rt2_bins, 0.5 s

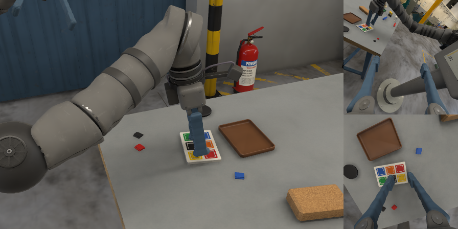R 679 -282 45, 18 -4 -98, -25 -97 0, 40. L 436 135 220, -15 -90 -41, -92 -3 40, 124. Camera 398 -817 516, 32 77 -56, 93 -38 0

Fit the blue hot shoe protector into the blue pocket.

0 165 69 127 130 137 92 173 128 128 128 128 128 128 0
